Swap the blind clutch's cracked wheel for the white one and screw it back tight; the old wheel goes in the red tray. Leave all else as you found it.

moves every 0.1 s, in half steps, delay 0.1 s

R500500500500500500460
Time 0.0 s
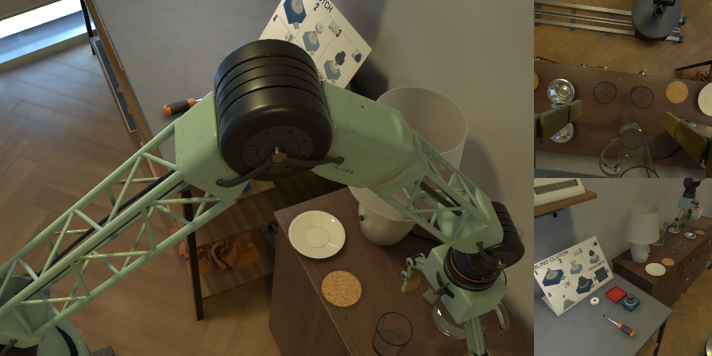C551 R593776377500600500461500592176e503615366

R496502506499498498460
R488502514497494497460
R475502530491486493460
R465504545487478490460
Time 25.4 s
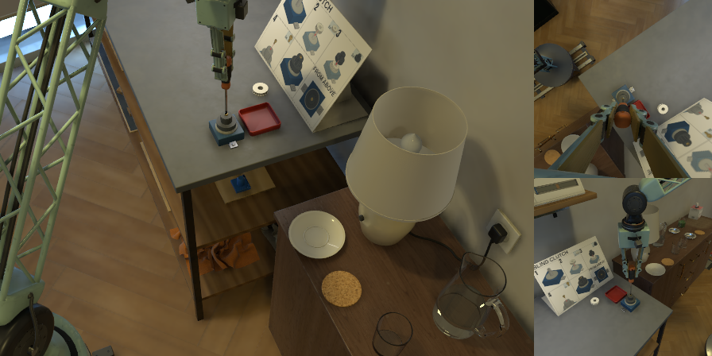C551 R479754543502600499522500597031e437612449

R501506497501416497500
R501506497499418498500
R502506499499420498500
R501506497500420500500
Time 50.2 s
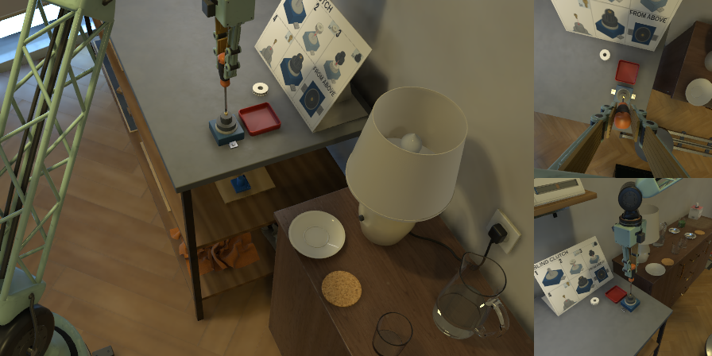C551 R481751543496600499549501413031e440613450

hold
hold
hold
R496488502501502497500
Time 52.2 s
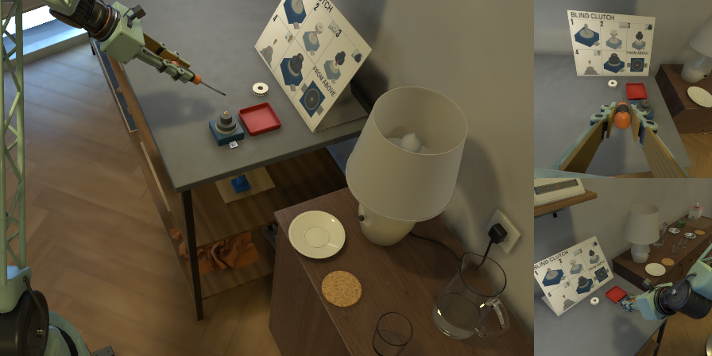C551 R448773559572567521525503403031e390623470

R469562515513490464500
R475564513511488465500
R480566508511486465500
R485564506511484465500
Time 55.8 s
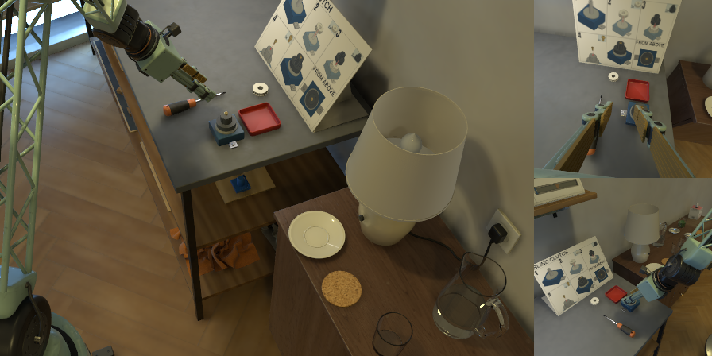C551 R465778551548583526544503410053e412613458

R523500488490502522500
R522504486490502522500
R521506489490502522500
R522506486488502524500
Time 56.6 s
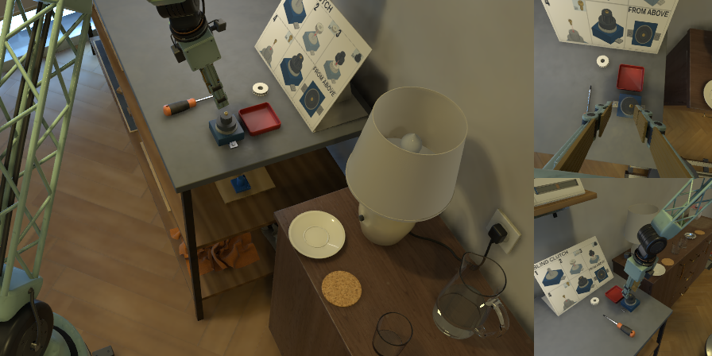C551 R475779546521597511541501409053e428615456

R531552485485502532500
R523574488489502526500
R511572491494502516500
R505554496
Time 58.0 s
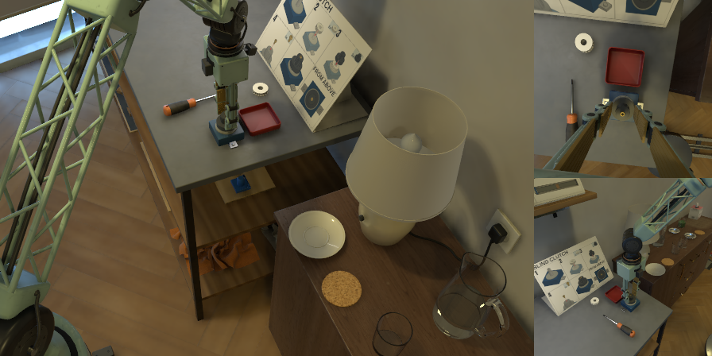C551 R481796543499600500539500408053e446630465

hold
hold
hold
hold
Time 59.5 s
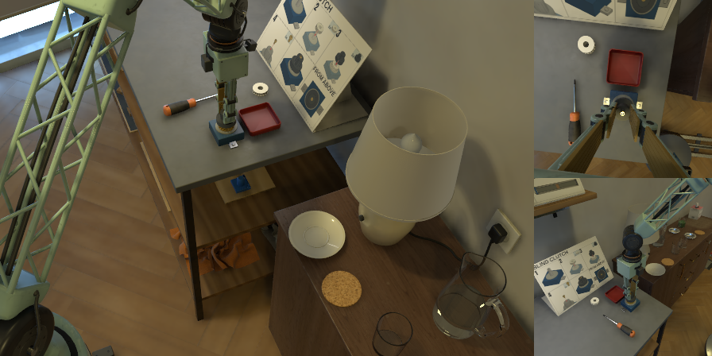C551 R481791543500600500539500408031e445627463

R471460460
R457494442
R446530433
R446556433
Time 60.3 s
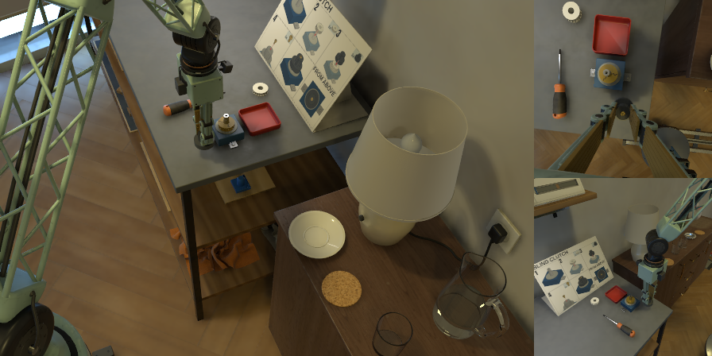C551 R465797522501600501539501408031e438618457

R492538490
R496532495
R499526498500500500523
R500514500
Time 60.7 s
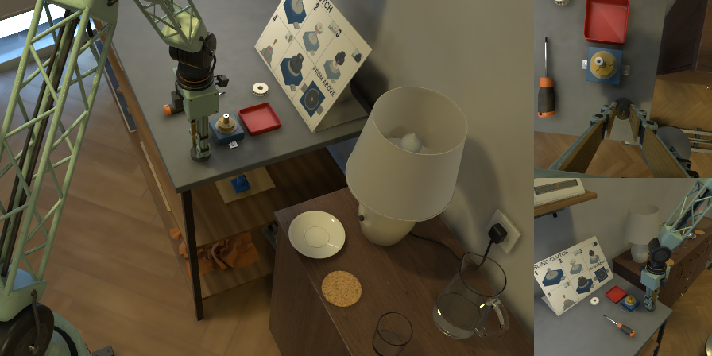C551 R463805520500600500539500408031e439622460

hold
hold
hold
hold
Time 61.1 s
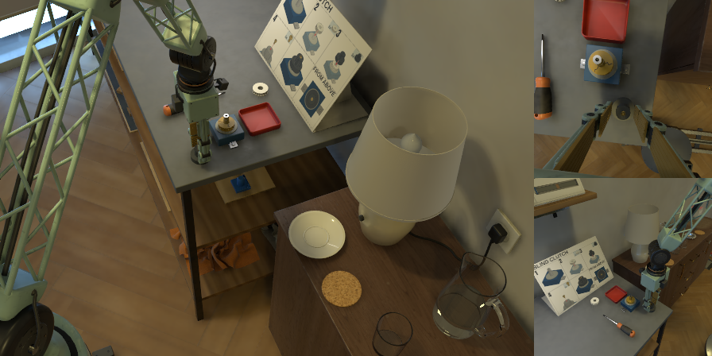C551 R463806520500600500539500408054e439622461

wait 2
R500482500
R503462503500500500512
R514444518
R529444538
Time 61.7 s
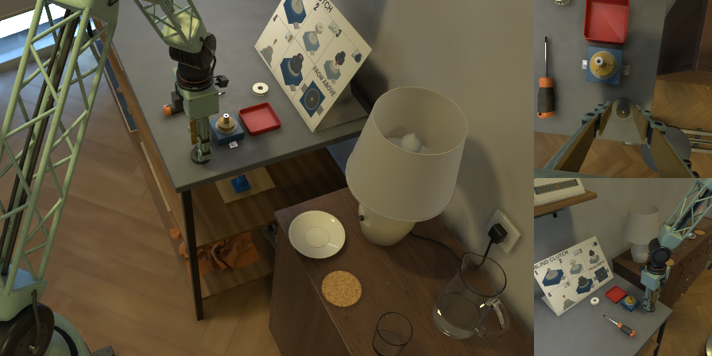C551 R464801520500600500539500408061e438619457

R545456557
R555470570
R561480579
R557488576
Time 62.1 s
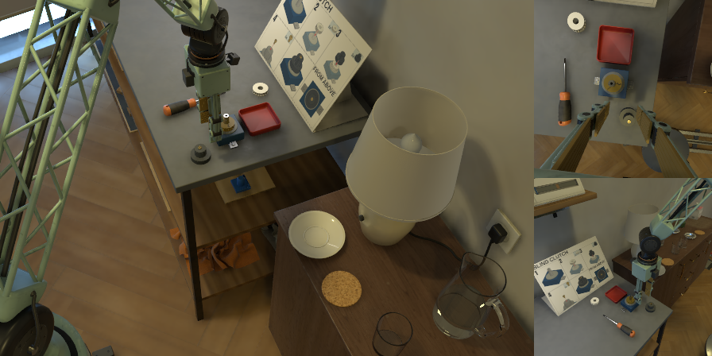C551 R473792533500600499539500408066e442623460

R542522554
R522556528
R508562510
R503540503
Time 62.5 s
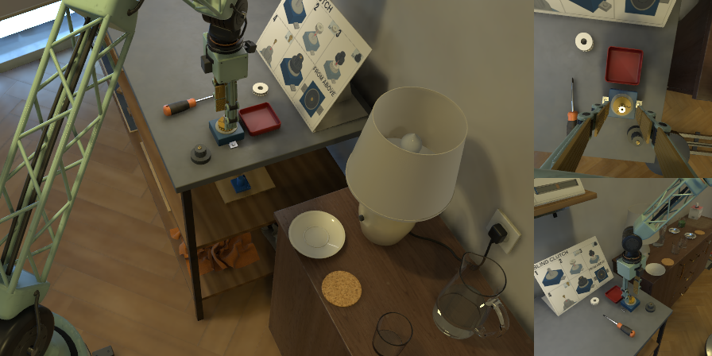C551 R481798543499600498539499408066e446632467

R500518500
hold
hold
R499500498500500500476
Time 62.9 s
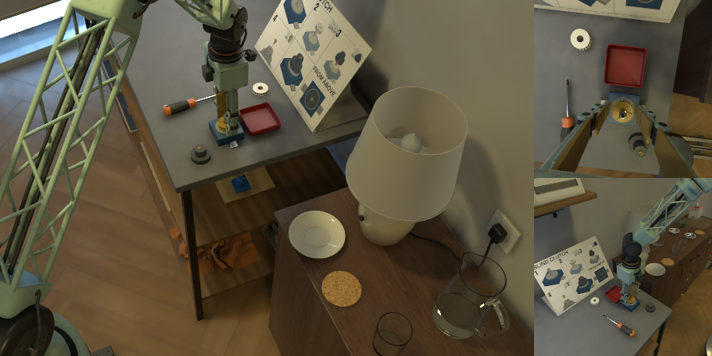C551 R481801543500600500539500408066e446633468

hold
R500500500
hold
hold
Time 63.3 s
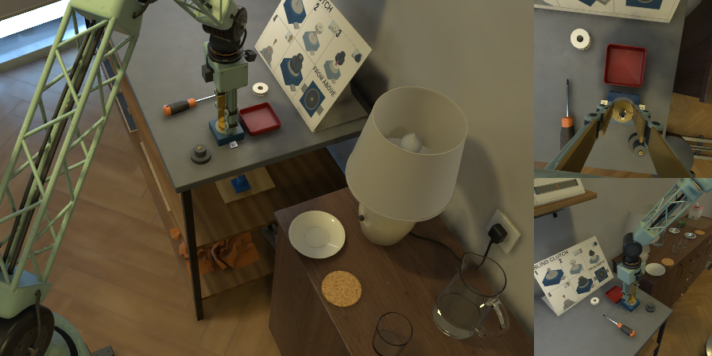C551 R481801543500600500539500408047e447633468

hold
R500500500500500500493
R500500500500500500504
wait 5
R500486500
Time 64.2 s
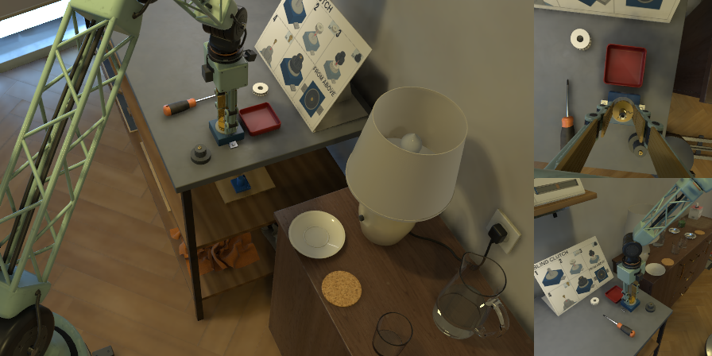C551 R481801543500600500539500408046e447633468

R500470500
R500450500
R505442502
R528448515
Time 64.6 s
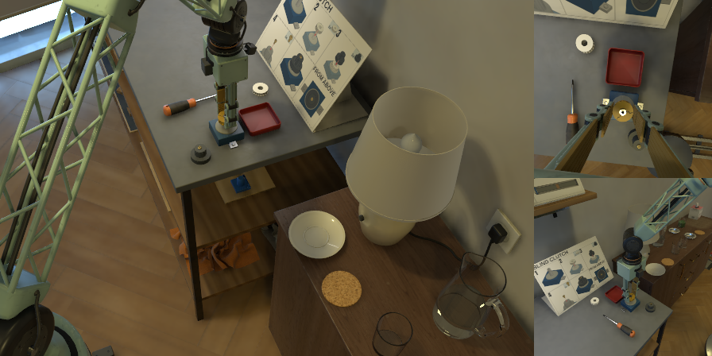C551 R481792543500600500539500408046e445628464

R555464529
R578498541
R586528545
R581554544
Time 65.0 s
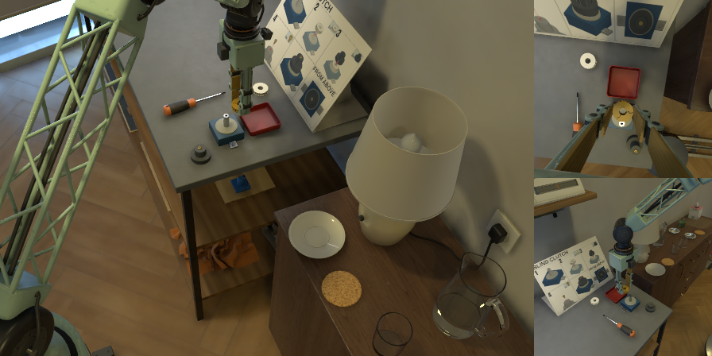C551 R495790550499600498539499408046e453635467

R569564536
R542558522
R519544509
R504520500
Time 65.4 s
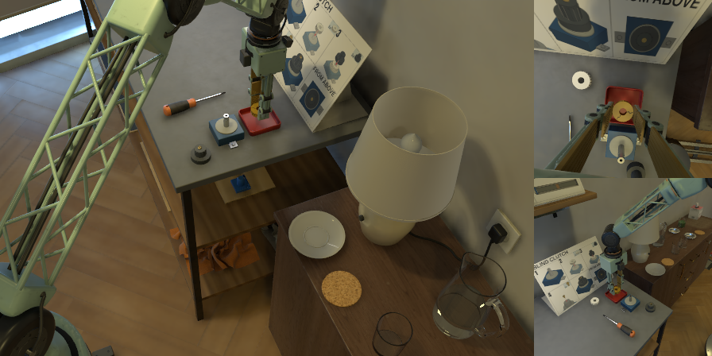C551 R504800556498600499539499408046e459646472

R502508499
hold
hold
hold
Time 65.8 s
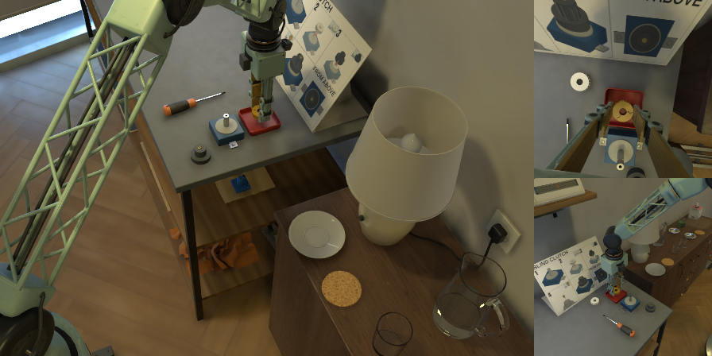C551 R505802556500600500539500408046e459647473

hold
R500514500
R500528500
R501536502
R500530500502500499510
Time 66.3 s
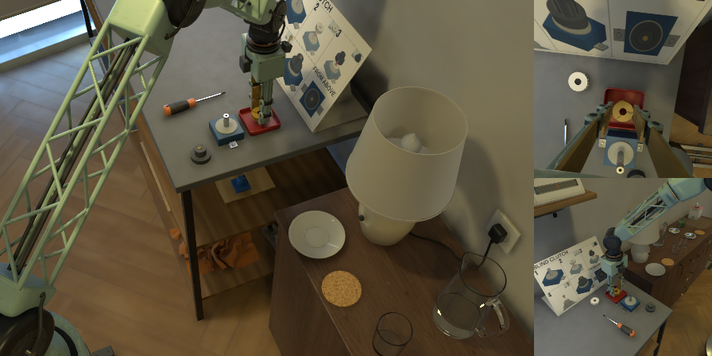C551 R504806556500600499539500408046e460650474

R500518500502500499506
hold
hold
hold
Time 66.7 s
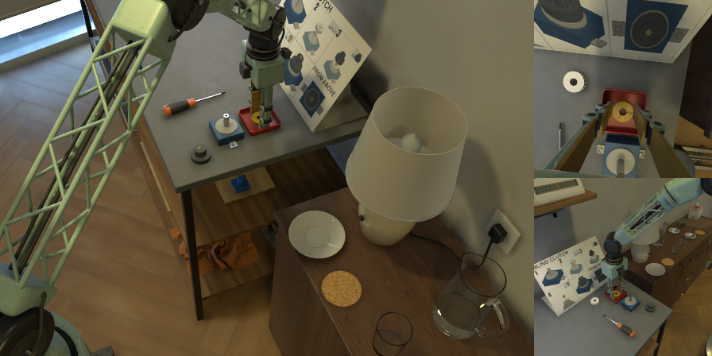C551 R505809556500600500539500408052e461651475

hold
hold
hold
R500484500
R500464504500500500513
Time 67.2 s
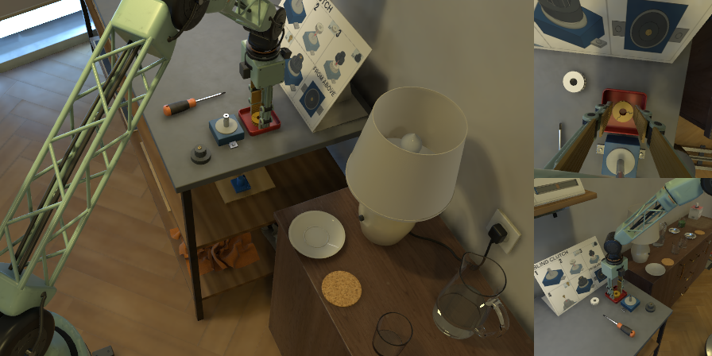C551 R505808556500600500539500408052e460650474

R500450522
R501452545
R502470573
R502486588
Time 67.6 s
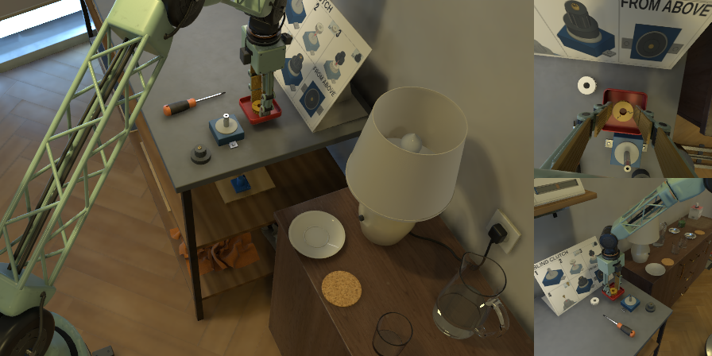C551 R505799564500600500539500408065e459651476

R500500595
R500502595
R500508584
R501520571
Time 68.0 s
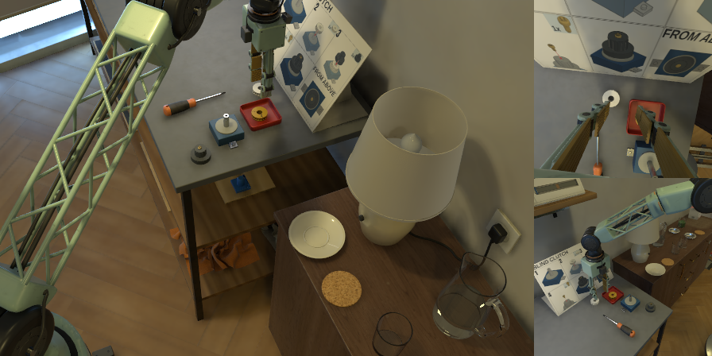C551 R505798581500600499539499408065e458664484

R501528543
R501528519
R501516502
R500504500
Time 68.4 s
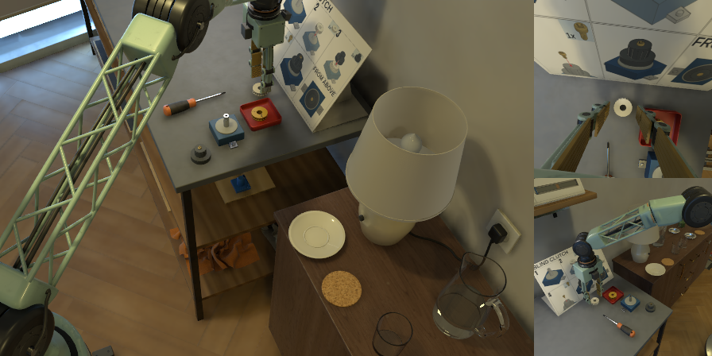C551 R505803589500600499539499408065e458676490

hold
hold
R500514500
R500526500
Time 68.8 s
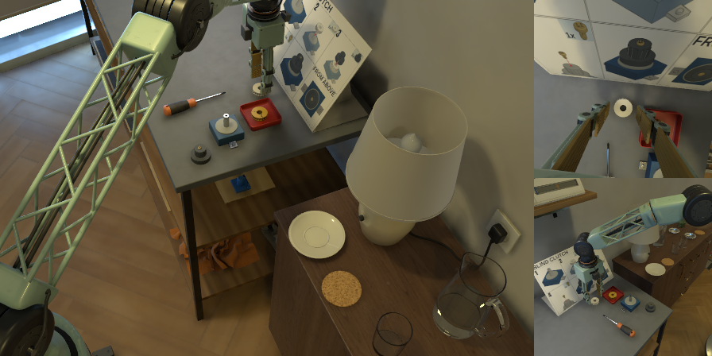C551 R505803589500600500539500408065e458675489

R500534500
R500528500
R500516500
hold
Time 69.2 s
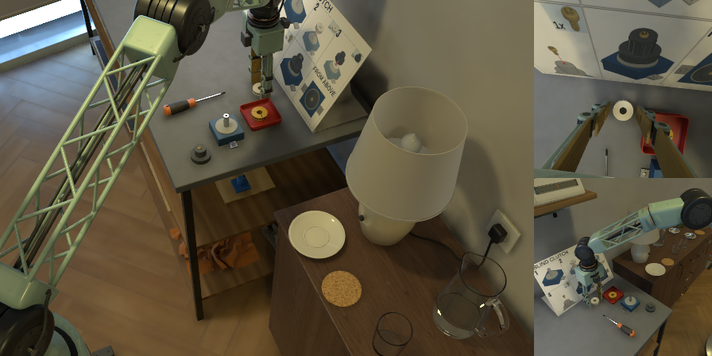C551 R505810589500600500539500408065e459678490

hold
R500498500500500500477
R500500500
hold
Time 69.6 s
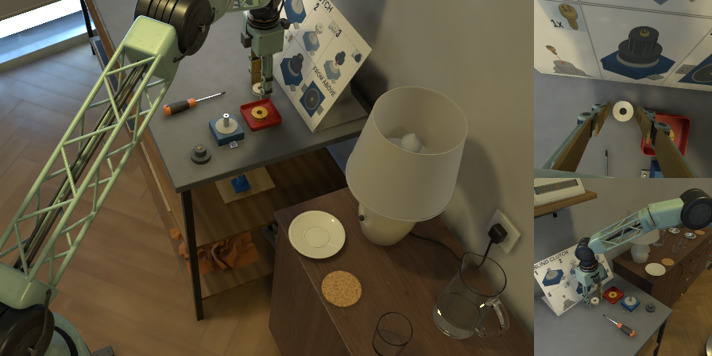C551 R505810589500600500539500408059e459678490

hold
hold
hold
R500500500500500500494
hold
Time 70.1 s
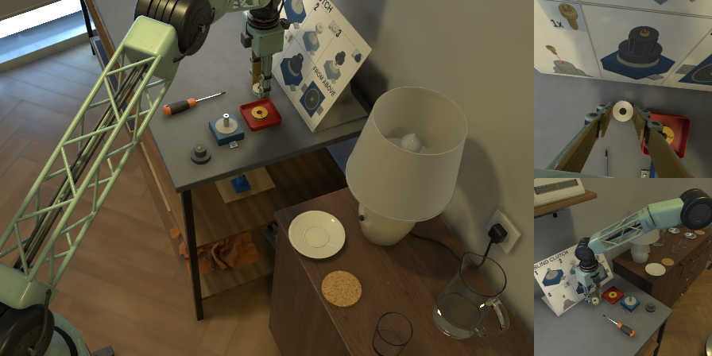C551 R504810589500600500539500408046e459678490

hold
R499486498
R496472491
R483456468
R468452444
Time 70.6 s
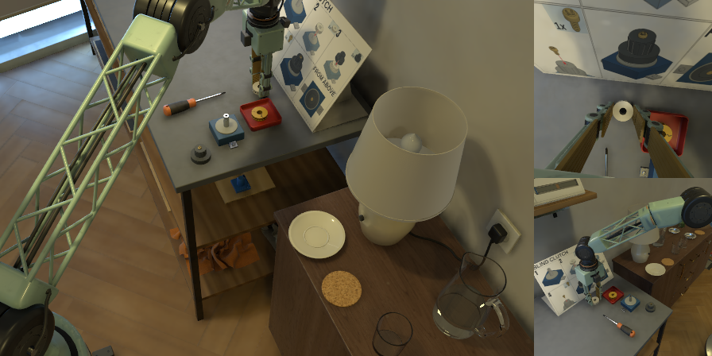C551 R504806587500600500539500408046e458671488

R457452423
R453456413
R452460410
R451460408
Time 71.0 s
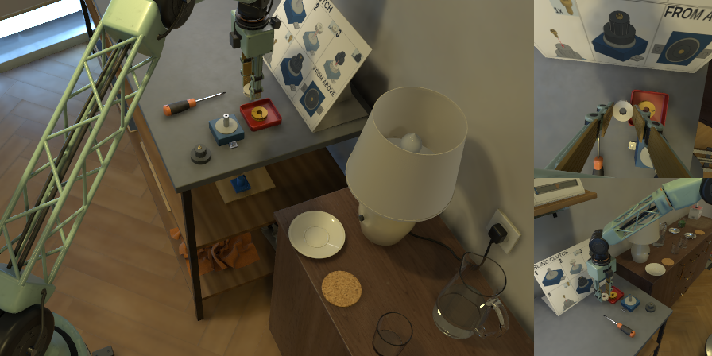C551 R496798573501600503539502408046e453652479

R452460410
R452462411
R453470413
R459484422
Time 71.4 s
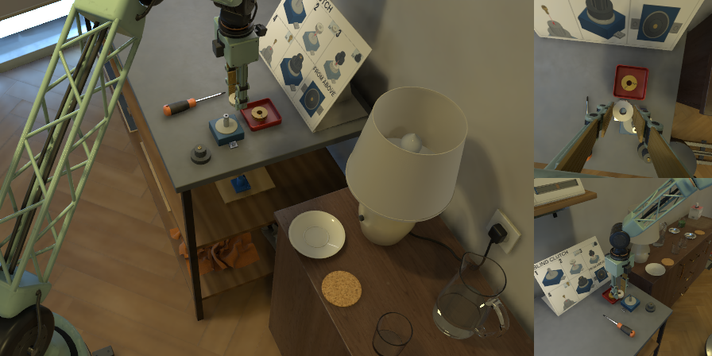C551 R485789552501600503539502408046e445629464

R473506451
R490520480
R499522498
hold
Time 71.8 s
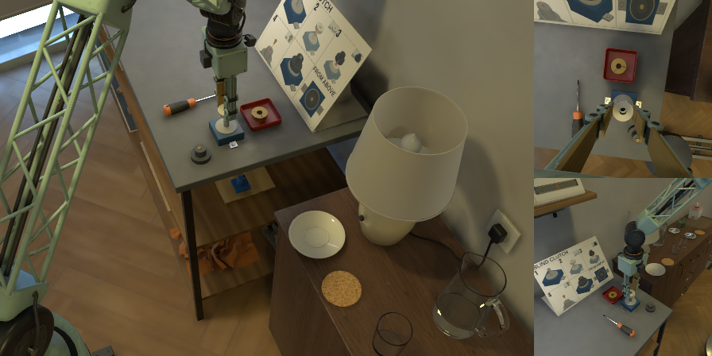C551 R481789543501600501539501408046e444626462

hold
hold
hold
R499510503
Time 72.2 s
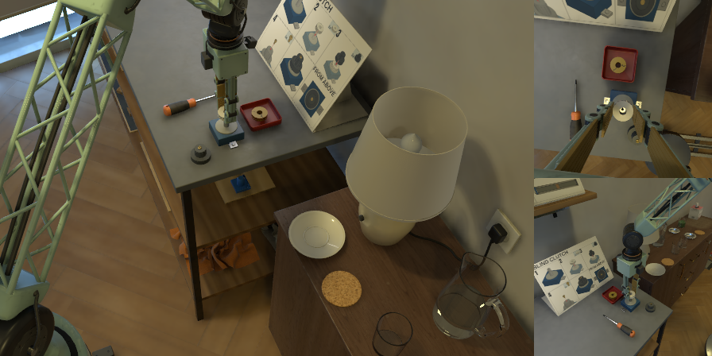C551 R481791543500600500539500408046e445627463

R499522503
R499536503
R500540500
R500538500
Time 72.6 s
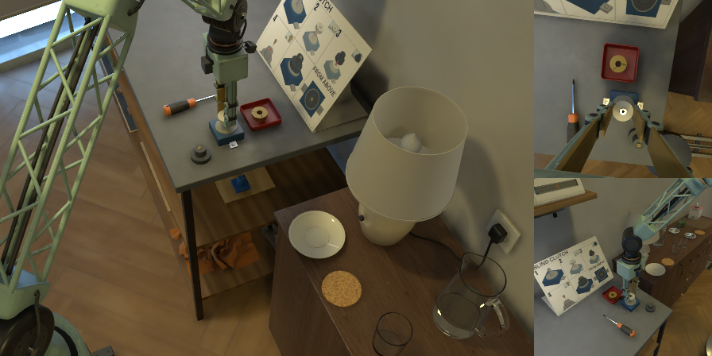C551 R480797543500600500539500408046e446630466

R500530500500500500516
R500516500
R500504500
hold
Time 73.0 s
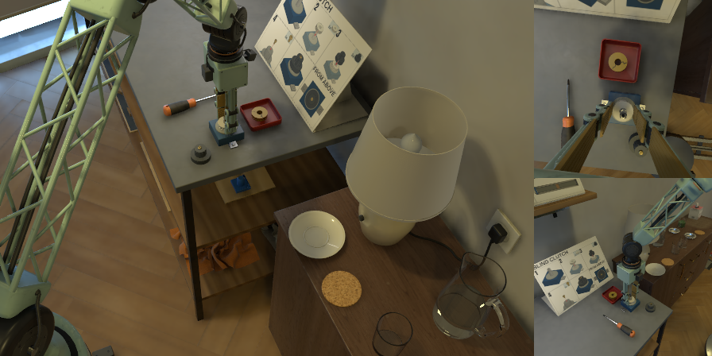C551 R481801543500600500539500408062e446633468

hold
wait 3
R500490500
R500476500
R500458500
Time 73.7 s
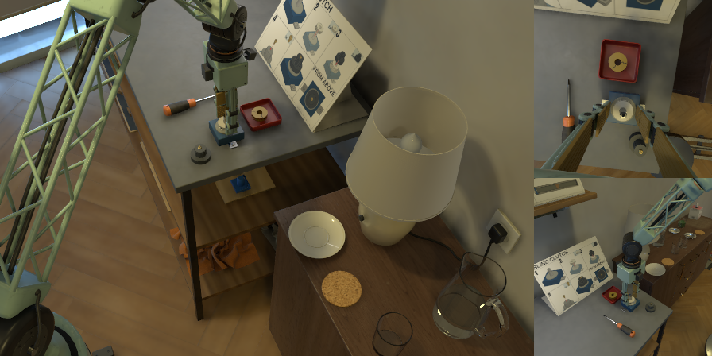C551 R481800543500600500539500408062e446632467

R496450495500500500492
R481452475
R463464453
R447486431
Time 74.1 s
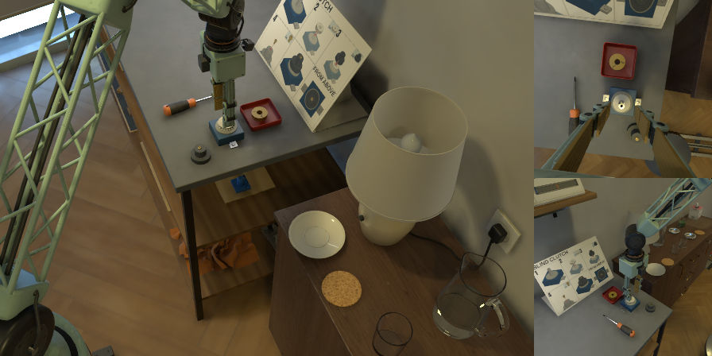C551 R477789538500600500539500408054e442623460

R441508421
R442524422
R448530433
R467532457
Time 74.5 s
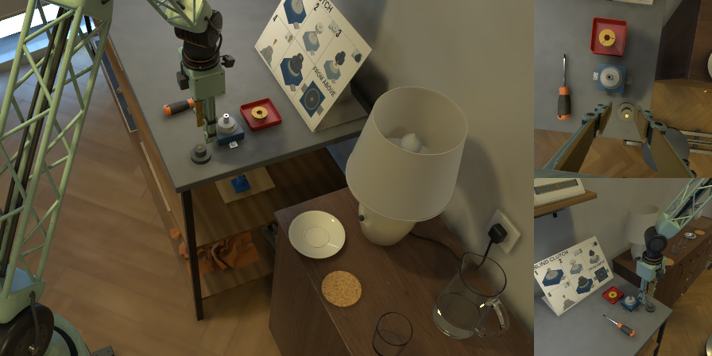C551 R466792524501600501539501408054e438616455

R488532481
R498522496
hold
hold
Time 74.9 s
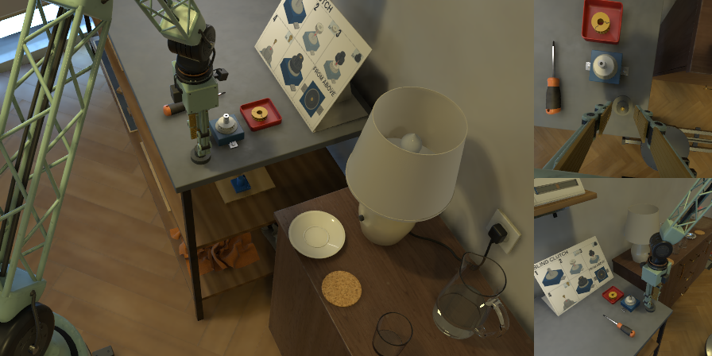C551 R463797520500600500539500408054e437617456

hold
R500508500
R500516500
R500530500
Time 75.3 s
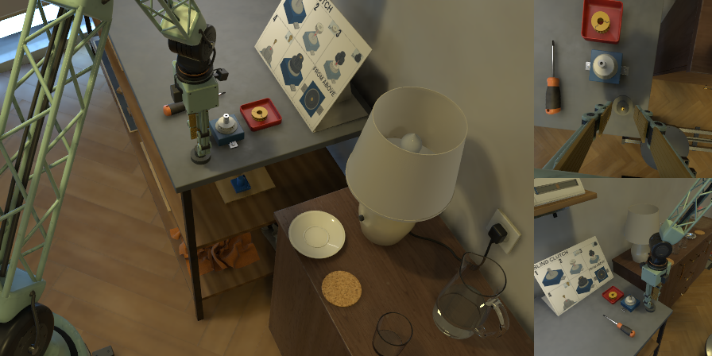C551 R463798520500600500539500408054e437617456

R500538500
R500534500
R500522500
R498508501
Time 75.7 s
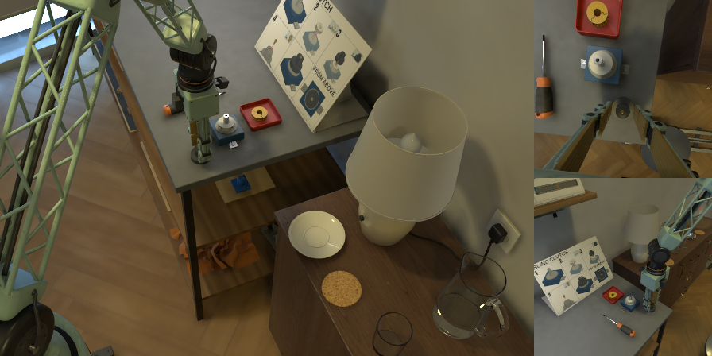C551 R463805520500600500539500408054e439621460

hold
R500500500
R500500500500500500472
R500500500
R500500500
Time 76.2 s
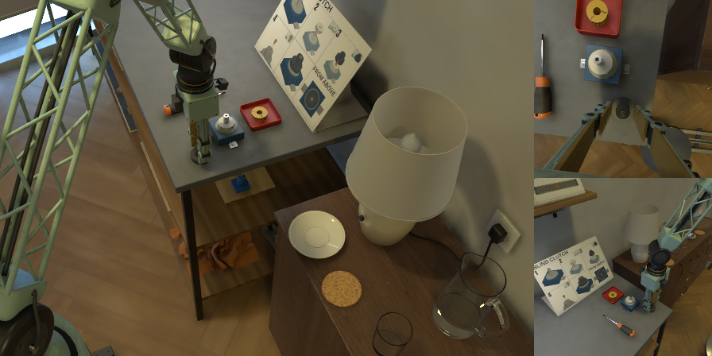C551 R463806520500600500539500408054e439622461

hold
hold
hold
hold
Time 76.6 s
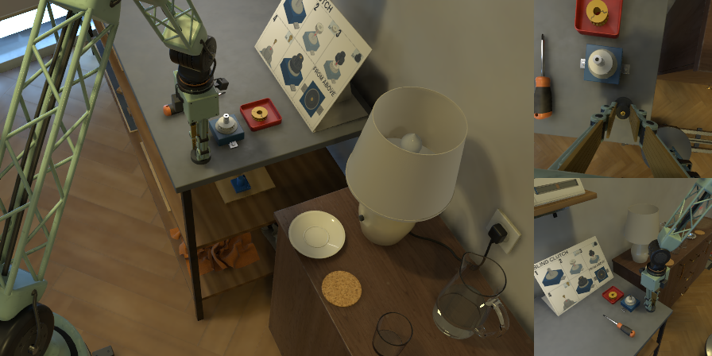C551 R463806520500600500539500408031e439622461

R500500500500500500493
R500500500500500500504
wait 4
R500490500
R503476503
R512454514
R523442529
R533436543
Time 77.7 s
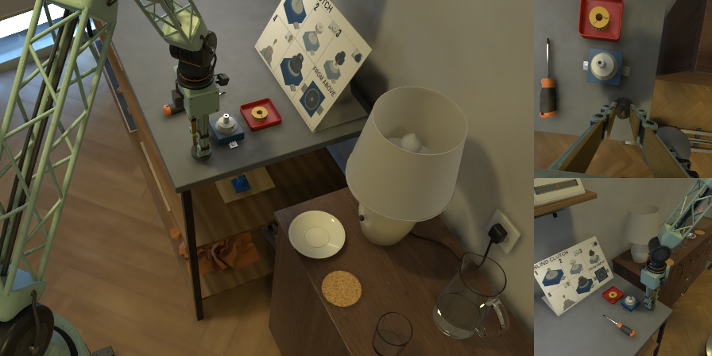C551 R464801521500600500539500408031e438620458

R542440554
R547444561
R548452564
R548470563
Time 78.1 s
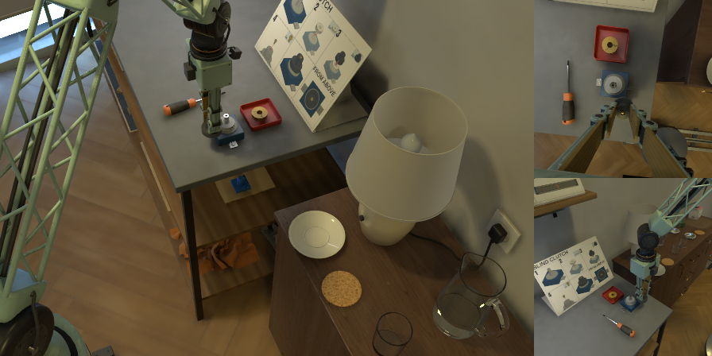C551 R472788532499600499539499408031e440619457

R543490556
R527510534
R510522513
hold
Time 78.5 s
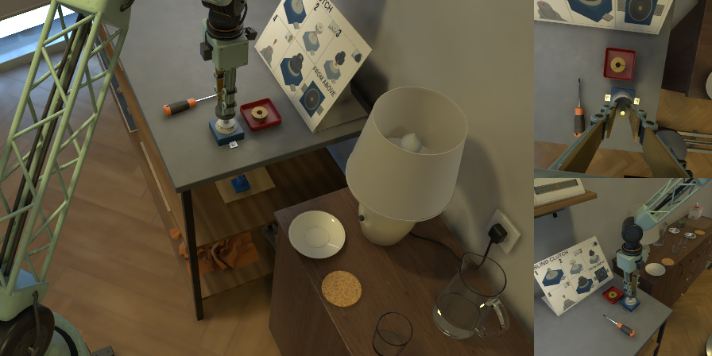C551 R481785543499600498539499408031e444625461

R500506500
hold
hold
R500510500
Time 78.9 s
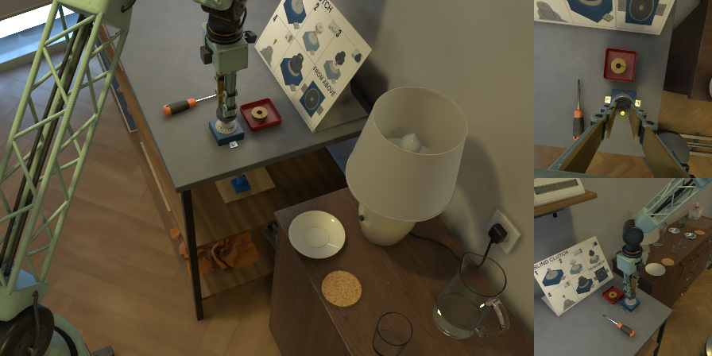C551 R481786543500600500539500408031e444625461

R498520501
R498530501
R500530500
R500526500
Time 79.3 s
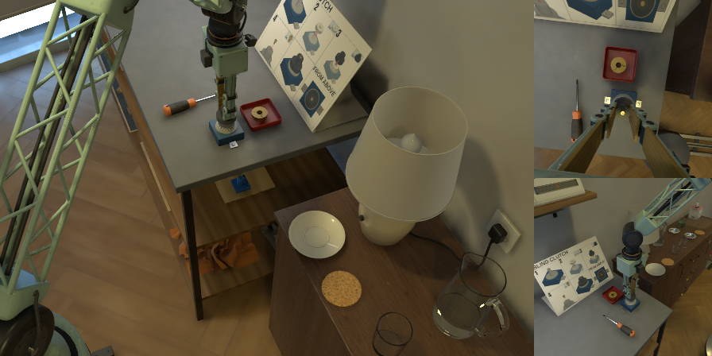C551 R480791543500600500539500408031e445628464

R500518500
R500508500
hold
hold
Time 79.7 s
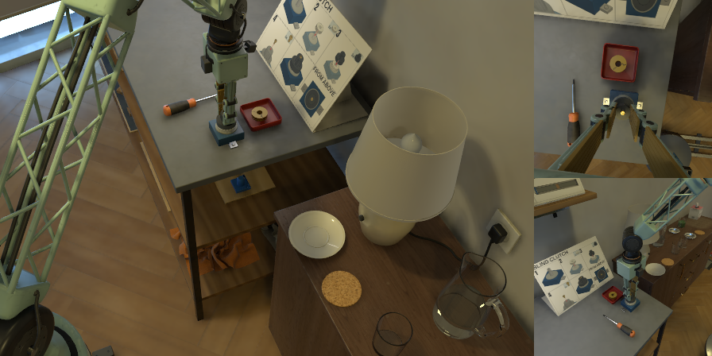C551 R480794543500600500539500408031e445629465

hold
R502500499
R502504499
R500506500
R500510500
R500510500500500500523
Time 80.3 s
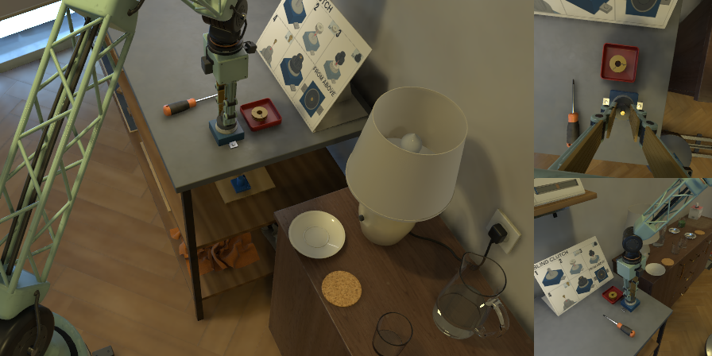C551 R481795543500600500539500408031e445629465

hold
hold
R500502500
hold
